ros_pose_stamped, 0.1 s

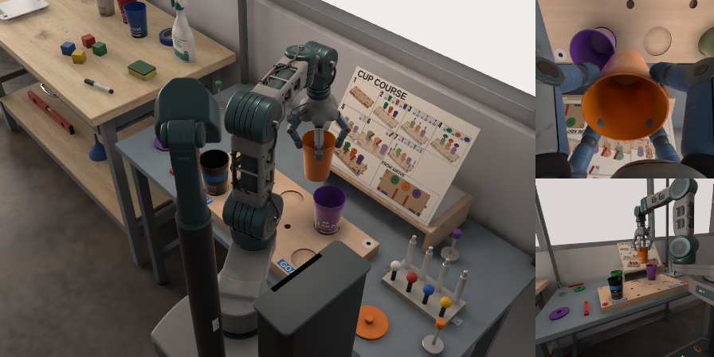R 238 -433 262, -3 -5 -100, 71 -70 2, 81, tips 0 -49 157, 50 0 157, 0 51 157, -51 0 157. Base. Camera -557 462 1226, 55 -49 -68, -67 -74 0
pose: {position: {x: 0.2376, y: -0.4329, z: 0.2618}, orientation: {x: 0.923, y: 0.384, z: -0.024, w: 0.018}}
gripper: {position: 0.0814}
thumb: {thumb_x: 0.0000, thumb_y: -0.0493, thumb_z: 0.1568}
index: {index_x: 0.0499, index_y: 0.0000, index_z: 0.1575}
middle: {middle_x: 0.0000, middle_y: 0.0511, middle_z: 0.1575}
ring: {ring_x: -0.0507, ring_y: 0.0000, ring_z: 0.1575}
base: {forward: 0.0000, left: 0.0000, turn_left: 0.000}

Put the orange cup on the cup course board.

pose: {position: {x: 0.2827, y: -0.4223, z: 0.2321}, orientation: {x: 0.922, y: 0.386, z: -0.021, w: 0.019}}
gripper: {position: 0.0668}
thumb: {thumb_x: 0.0000, thumb_y: -0.0368, thumb_z: 0.1541}
index: {index_x: 0.0279, index_y: 0.0030, index_z: 0.1525}
middle: {middle_x: 0.0000, middle_y: 0.0274, middle_z: 0.1516}
ring: {ring_x: -0.0287, ring_y: 0.0030, ring_z: 0.1525}
base: {forward: 0.0001, left: 0.0000, turn_left: 0.000}
